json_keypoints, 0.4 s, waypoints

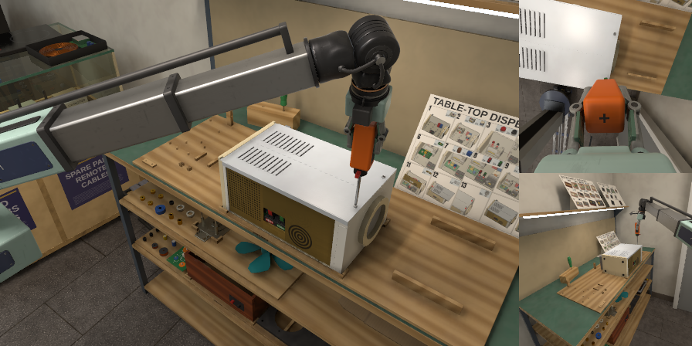R 651 -627 364, 25 6 -97, 22 -98 0, 41. Base. Camera -32 -926 829, 61 52 -60, 63 -77 -2
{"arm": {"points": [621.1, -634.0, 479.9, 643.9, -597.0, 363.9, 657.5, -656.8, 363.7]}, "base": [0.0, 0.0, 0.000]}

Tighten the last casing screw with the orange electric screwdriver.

{"arm": {"points": [621.6, -634.4, 476.4, 646.5, -602.3, 360.6, 657.9, -652.6, 360.6]}, "base": [0.1, 0.0, 0.000]}
